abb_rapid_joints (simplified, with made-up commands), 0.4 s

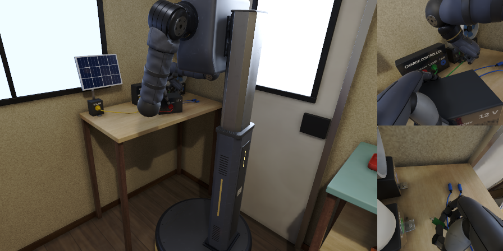R joints 26 23 -20 74 5 -108 155, 523 -385 842, 35 -6 -94, -76 -61 -25, 0, tips 19 37 105, 19 57 108, 7 45 62, -10 43 56, -22 42 51. L joints 16 2 -55 91 6 -45 40, 435 -178 880, 0 -45 -89, -89 41 -20, 96, tips 18 9 124, 25 -107 124, 7 -103 126, -10 -112 118, -29 -104 102. Torso joints 814. Base. Camera -479 874 1319, 52 -75 -40, -81 -58 3
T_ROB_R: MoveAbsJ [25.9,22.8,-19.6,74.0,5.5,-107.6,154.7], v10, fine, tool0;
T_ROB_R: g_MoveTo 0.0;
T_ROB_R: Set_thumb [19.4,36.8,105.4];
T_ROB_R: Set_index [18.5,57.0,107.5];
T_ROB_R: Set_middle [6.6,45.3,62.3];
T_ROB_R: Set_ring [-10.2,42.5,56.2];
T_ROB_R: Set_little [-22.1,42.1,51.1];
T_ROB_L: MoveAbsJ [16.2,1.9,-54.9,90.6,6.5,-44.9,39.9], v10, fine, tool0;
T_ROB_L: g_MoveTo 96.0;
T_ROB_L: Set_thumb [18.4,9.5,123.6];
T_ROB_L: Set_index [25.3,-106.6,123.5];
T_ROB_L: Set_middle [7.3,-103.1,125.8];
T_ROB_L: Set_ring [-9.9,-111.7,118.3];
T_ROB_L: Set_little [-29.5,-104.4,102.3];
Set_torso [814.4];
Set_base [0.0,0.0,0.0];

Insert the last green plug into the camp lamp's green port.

T_ROB_R: MoveAbsJ [26.0,23.6,-19.0,73.1,5.8,-106.8,153.5], v40, fine, tool0;
T_ROB_R: Set_thumb [23.0,62.1,87.4];
T_ROB_R: Set_index [24.6,31.2,86.5];
T_ROB_R: Set_middle [6.6,45.3,62.2];
T_ROB_R: Set_ring [-10.6,42.0,55.8];
T_ROB_R: Set_little [-21.7,42.1,51.1];
T_ROB_L: MoveAbsJ [16.1,2.7,-53.2,90.9,6.5,-45.1,40.8], v30, fine, tool0;
T_ROB_L: g_MoveTo 84.3;
T_ROB_L: Set_thumb [17.2,-49.8,120.3];
T_ROB_L: Set_index [20.6,-75.5,128.3];
T_ROB_L: Set_middle [4.3,-87.5,125.8];
T_ROB_L: Set_ring [-12.3,-106.7,120.3];
T_ROB_L: Set_little [-27.8,-102.5,103.3];
Set_base [0.1,0.0,0.0];
